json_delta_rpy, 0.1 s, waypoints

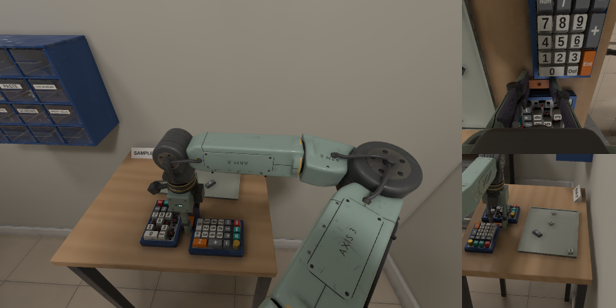R 569 75 22, 0 0 -100, -98 18 0, 36. Base. Camera 242 -8 510, 78 -7 -62, -10 -100 0

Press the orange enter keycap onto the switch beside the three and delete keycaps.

{"arm": {"position": {"x": 0.1, "y": 0.0, "z": 9.9}, "rotation": {"roll": 0.0, "pitch": 0.2, "yaw": 0.0}, "grip": 0.26}, "base": {"forward": -0.1, "left": 0.1, "turn_left": 0.0}}
